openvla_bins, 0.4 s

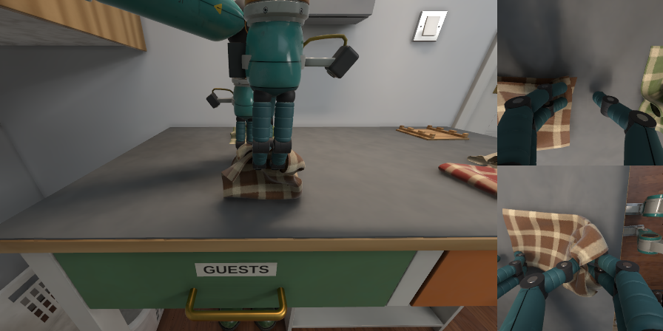R 25 -11 248, 0 85 53, 0 53 -85, 0, tips 0 -5 142, 12 7 145, -12 8 145. L 1 -37 426, 2 83 56, 10 -56 82, 34, tips 0 26 145, 12 -26 147, -12 -25 147. Base. Head 0 25. Camera 346, 0 -91 -42

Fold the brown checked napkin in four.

128 128 128 128 128 128 0 128 128 128 128 128 128 128 128 128 128 115 123 128 128 128 68 128 128 128 128 129 128 128 129 127 128 128 128 128 128
